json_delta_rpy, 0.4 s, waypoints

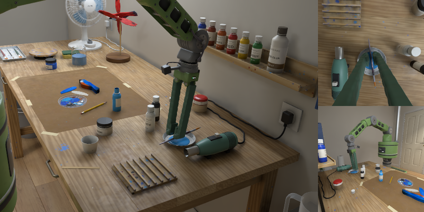R 751 101 45, -14 -2 -99, -18 98 0, 13. Camera 122 -788 641, 48 77 -42, 86 -51 5

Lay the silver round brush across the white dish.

{"arm": {"position": {"x": -19.2, "y": -3.2, "z": 60.9}, "rotation": {"roll": 1.1, "pitch": -8.0, "yaw": -0.1}, "grip": 0.34}}
